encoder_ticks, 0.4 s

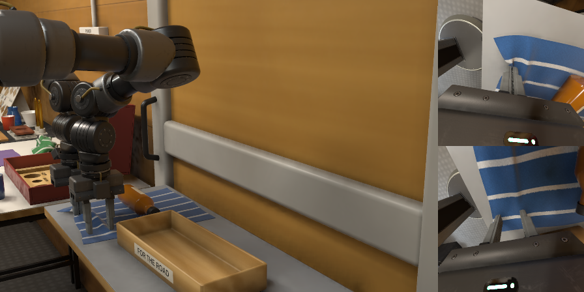R joints 87 8 -116 111 -67 -12 118, 403 -78 21, 0 0 -100, 95 -30 0, 38. L joints 93 5 -126 103 -54 -5 -101, 444 73 14, 0 -1 -100, 95 -30 1, 2. Torso joints 810. Base. Camera -243 -1044 462, 72 66 -22, 67 -74 -2
3037,2141,734,3310,1291,1910,3393,38,3103,2100,618,3218,1429,1992,894,2,810,0,0,2048

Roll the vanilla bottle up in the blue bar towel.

3026,2139,729,3297,1296,1903,3384,38,3102,2100,617,3216,1430,1991,893,0,810,0,0,2048
